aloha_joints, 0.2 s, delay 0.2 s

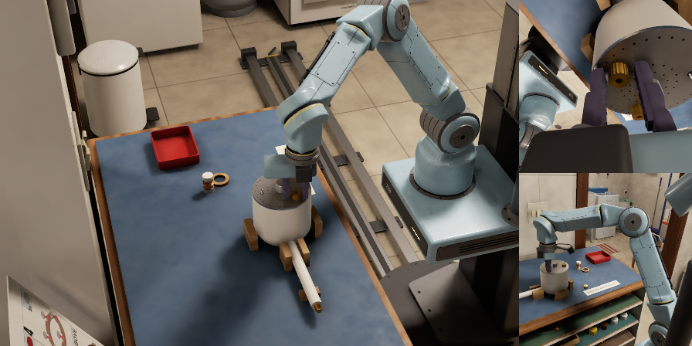R joints -5 28 37 84 -42 88 -60, 513 255 1036, 0 0 -100, 98 -22 0, 26. Torso joints 427. Camera 911 1550 2172, -18 -76 -62, -97 26 -3
[-0.089, 0.480, 0.643, 1.473, -0.741, 1.528, -1.041, 0.36, 0.427]

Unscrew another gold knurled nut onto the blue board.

[-0.225, 0.474, 0.452, 1.432, -0.656, 1.526, -0.238, 0.36, 0.427]
